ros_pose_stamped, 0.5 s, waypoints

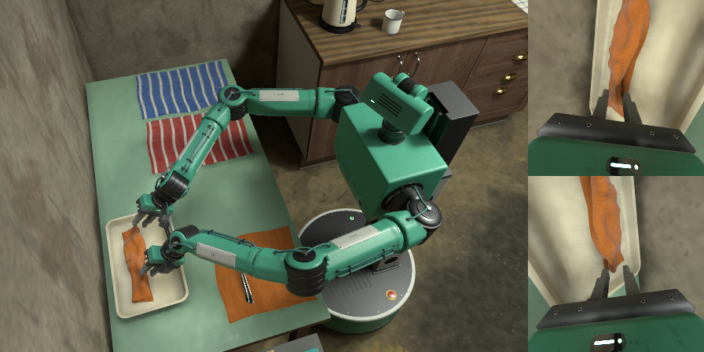R 858 -105 863, 66 1 -75, 75 -1 66, 26. L 860 77 861, 65 -6 -75, -76 0 -65, 26. Base. Camera 721 729 2139, -20 -56 -80, -95 31 2
right_pose: {position: {x: 0.8578, y: -0.1052, z: 0.8633}, orientation: {x: 0.662, y: 0.660, z: 0.255, w: 0.247}}
right_gripper: {position: 0.0258}
left_pose: {position: {x: 0.8605, y: 0.0768, z: 0.8608}, orientation: {x: -0.654, y: 0.671, z: -0.266, w: 0.227}}
left_gripper: {position: 0.0260}
base: {forward: 0.0000, left: 0.0000, turn_left: 0.000}

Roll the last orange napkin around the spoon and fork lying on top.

right_pose: {position: {x: 0.8101, y: -0.0782, z: 0.8857}, orientation: {x: 0.683, y: 0.672, z: 0.207, w: 0.197}}
left_pose: {position: {x: 0.8159, y: 0.1039, z: 0.8835}, orientation: {x: -0.670, y: 0.687, z: -0.218, w: 0.178}}
base: {forward: -0.0001, left: 0.0001, turn_left: 0.000}
